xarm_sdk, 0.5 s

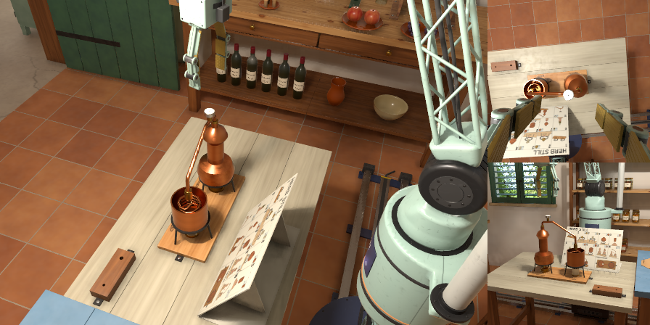R 700 -162 536, 1 0 -100, -24 -97 0, 110. Camera 281 789 1195, 22 -68 -70, -94 -33 3
arm.set_servo_cartesian([699.6, -161.9, 536.0, 180.0, -0.3, -13.8])
arm.set_gripper_position(532)

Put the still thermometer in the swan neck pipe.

finish()
